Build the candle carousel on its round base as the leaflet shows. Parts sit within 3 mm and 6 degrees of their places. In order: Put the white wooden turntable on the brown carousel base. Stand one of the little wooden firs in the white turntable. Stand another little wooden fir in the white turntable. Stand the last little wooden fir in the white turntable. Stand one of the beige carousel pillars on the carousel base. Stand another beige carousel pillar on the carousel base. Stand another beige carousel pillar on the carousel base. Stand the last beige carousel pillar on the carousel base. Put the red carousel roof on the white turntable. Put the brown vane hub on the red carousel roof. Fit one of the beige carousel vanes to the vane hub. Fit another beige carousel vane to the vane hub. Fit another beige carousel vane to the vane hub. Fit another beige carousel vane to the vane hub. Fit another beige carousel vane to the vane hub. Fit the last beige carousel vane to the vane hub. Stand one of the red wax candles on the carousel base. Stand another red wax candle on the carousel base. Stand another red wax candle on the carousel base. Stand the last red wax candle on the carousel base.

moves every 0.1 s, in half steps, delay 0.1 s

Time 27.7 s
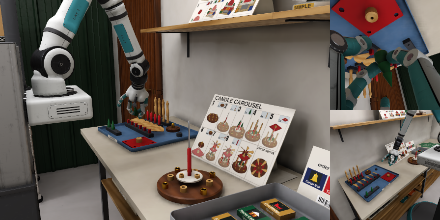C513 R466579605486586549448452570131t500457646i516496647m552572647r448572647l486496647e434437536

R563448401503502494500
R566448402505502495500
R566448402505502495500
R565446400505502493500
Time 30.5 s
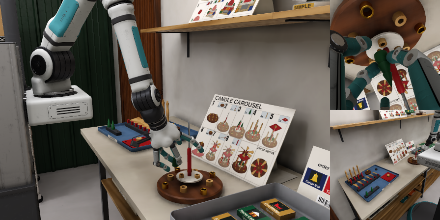C513 R510599491535589530568454557131t500457646i516496647m552572647r448572647l486496647e456450488

R514518514500500500500
hold
hold
hold
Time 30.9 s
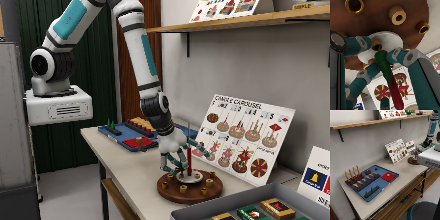C513 R513603494534589530568454558131t500457646i516496647m552572647r448572647l486496647e459452489

hold
hold
R498498502
hold
hold
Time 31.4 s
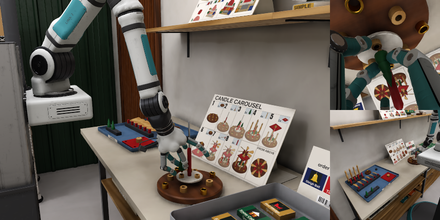C513 R513603494534589530568454558131t500457646i516496647m552572647r448572647l486496647e459451489

hold
R497502496
R497504494
R497506494
R498506498
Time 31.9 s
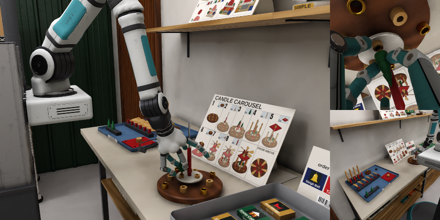C513 R512604493534589530568454558131t500457646i516496647m552572647r448572647l486496647e459452488

R498508500
R500510500
R500510500
R498510500
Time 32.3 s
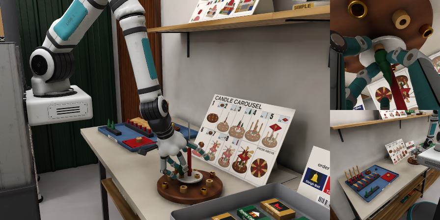C513 R513606493534589530568454557131t500457646i516496647m552572647r448572647l486496647e461454487

hold
hold
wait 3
Ri504499500l496499500
hold
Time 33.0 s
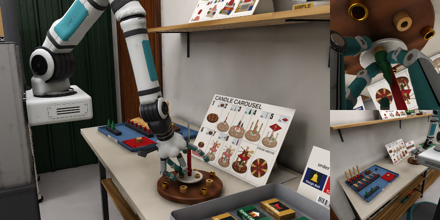C513 R513607493534589530568454558131t500457646i516496647m552572647r448572647l486496647e462455487

hold
Ri503499500l497499500
Ri503498500l497498500
Ri503498500l497498500
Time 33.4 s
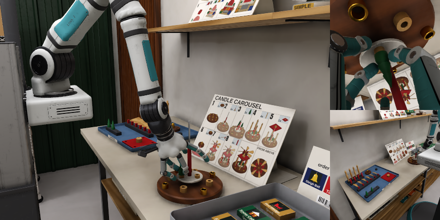C513 R513607493534589530568454558131t500457646i520495647m552572647r448572647l482495647e462455487

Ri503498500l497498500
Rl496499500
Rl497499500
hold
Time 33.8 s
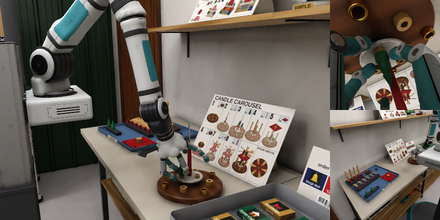C513 R513607493534589530568454558131t500457646i523493647m552572647r448572647l478493647e462455487

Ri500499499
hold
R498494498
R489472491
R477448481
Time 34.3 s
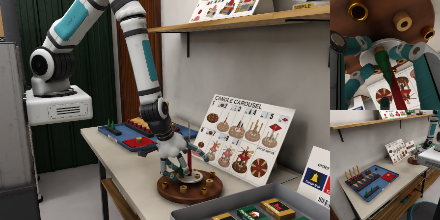C513 R512606493534589530568454558131t500457646i523492646m552572647r448572647l477493647e460453487

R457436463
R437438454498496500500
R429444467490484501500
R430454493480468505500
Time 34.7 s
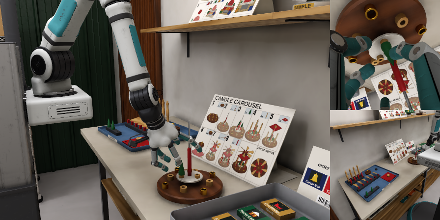C513 R502593485534589530566455560131t500457646i523492646m552572647r448572647l477493647e444442487

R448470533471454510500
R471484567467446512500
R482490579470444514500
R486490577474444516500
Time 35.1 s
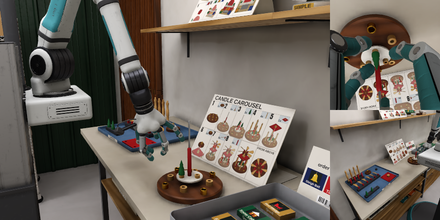C513 R492587493519596519542475587131t500457646i523492646m552572647r448572647l477493647e437436500

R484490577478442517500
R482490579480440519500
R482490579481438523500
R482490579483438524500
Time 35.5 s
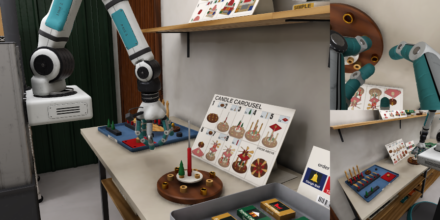C513 R488585511500600506502494600131t500457646i523492646m552572647r448572647l477493647e437435511

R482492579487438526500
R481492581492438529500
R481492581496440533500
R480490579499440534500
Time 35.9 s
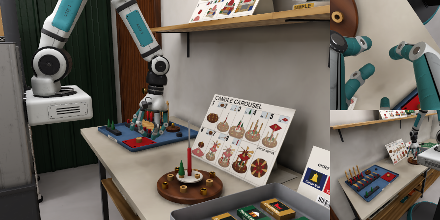C513 R483584528479597491456499590131t500457646i523492646m552572647r448572647l477493647e443438522

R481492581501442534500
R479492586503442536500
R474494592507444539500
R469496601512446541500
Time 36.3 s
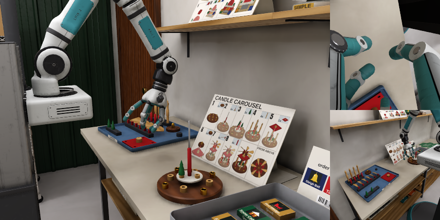C513 R479582547461589477423482562131t500457646i523492646m552572647r448572647l477493647e450445536

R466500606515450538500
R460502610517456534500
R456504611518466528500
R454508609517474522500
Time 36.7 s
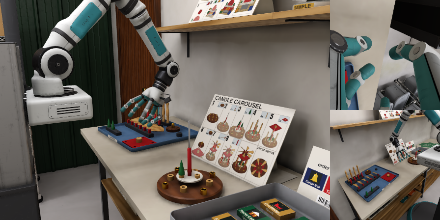C513 R470582571448579468415455528131t500457646i523492646m552572647r448572647l477493647e452454552

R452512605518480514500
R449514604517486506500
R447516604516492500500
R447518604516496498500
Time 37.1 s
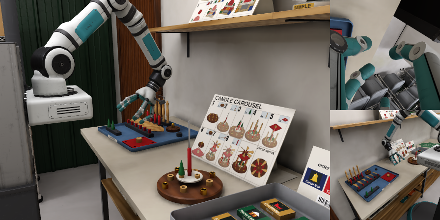C513 R459584595446578469417446509131t500457646i523492646m552572647r448572647l477493647e448460564

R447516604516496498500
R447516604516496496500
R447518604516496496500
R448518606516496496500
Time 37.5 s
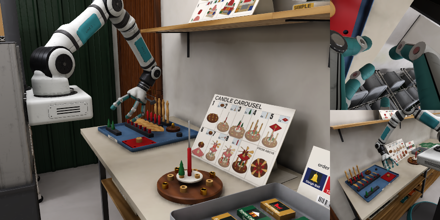C513 R448589618448582475415447499131t500457646i523492646m552572647r448572647l477493647e441466574

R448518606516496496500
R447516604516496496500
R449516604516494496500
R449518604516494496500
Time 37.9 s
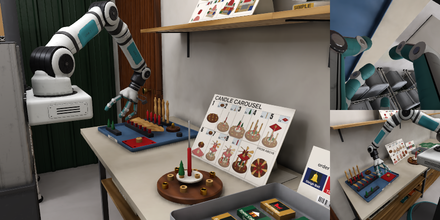C513 R436593642452585480415449489131t500457646i523492646m552572647r448572647l477493647e434475584

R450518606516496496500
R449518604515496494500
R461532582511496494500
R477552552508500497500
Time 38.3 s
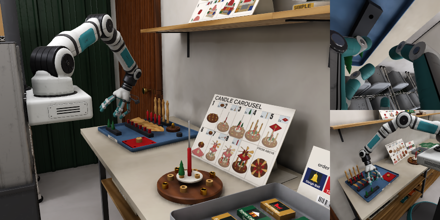C513 R424598665455588486414453479131t500457646i523492646m552572647r448572647l477493647e427488593

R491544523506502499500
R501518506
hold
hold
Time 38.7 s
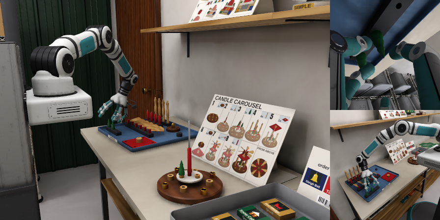C513 R422605670456589488414454478131t500457646i523492646m552572647r448572647l477493647e427494594

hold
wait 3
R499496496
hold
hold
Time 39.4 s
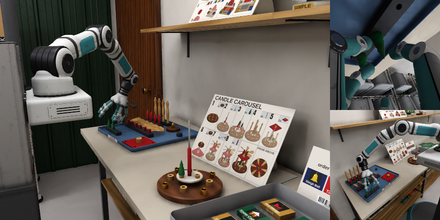C513 R422605670456589489414455478131t500457646i523492646m552572647r448572647l477493647e427493594

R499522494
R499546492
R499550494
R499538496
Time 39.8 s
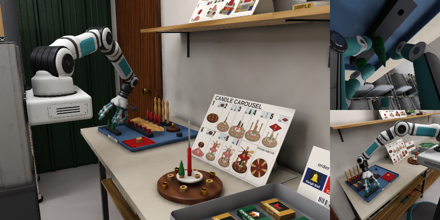C513 R422612670456589488414454478131t500457646i523492646m552572647r448572647l477493647e427499596

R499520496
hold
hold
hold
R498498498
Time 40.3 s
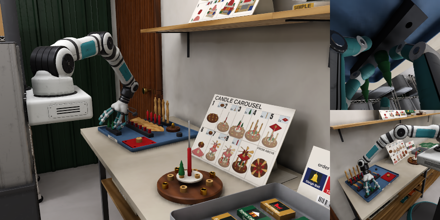C513 R423616669456589489414455478131t500457646i523492646m552572647r448572647l477493647e427501596

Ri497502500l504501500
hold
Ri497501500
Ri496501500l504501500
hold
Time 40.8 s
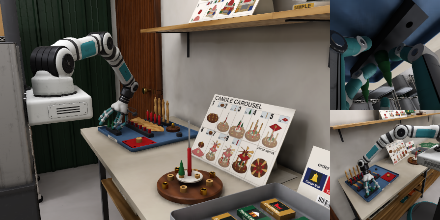C513 R422616670456589489414455478131t500457646i520494646m552572647r448572647l480494647e427501596

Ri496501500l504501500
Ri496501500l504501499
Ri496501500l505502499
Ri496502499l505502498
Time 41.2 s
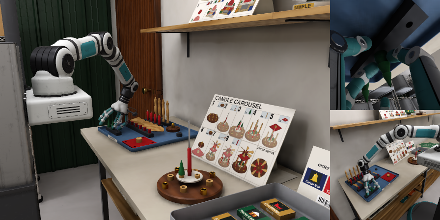C513 R422616670456589489414455478131t500457646i516495647m552572647r448572647l484495647e427501596

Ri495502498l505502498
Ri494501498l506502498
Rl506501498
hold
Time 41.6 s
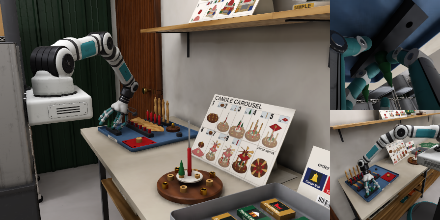C513 R422616670456589489414455478131t500457646i516496647m552572647r448572647l485496647e427501596

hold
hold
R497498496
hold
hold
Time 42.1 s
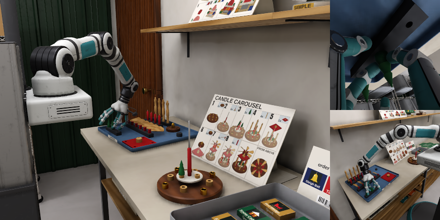C513 R422616670456589489414455478131t500457646i516496648m552572647r448572647l486496647e427501596

R499474494
R502448486
R513434458501504496500
R522436426503510494500
